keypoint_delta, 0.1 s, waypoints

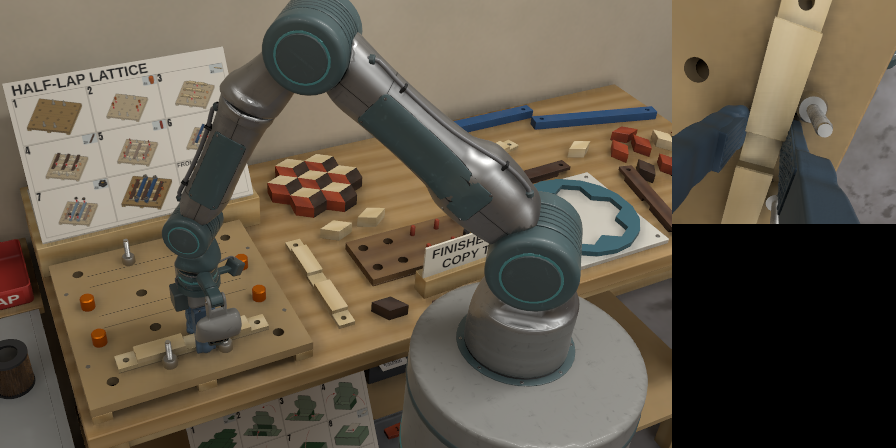R -197 1028 1015, 0 100 0, 43 0 -91, 31. Base. Camera 1077, 1 60 80, 100 -2 0

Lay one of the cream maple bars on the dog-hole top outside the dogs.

R500499500513500472487500528 B500500500
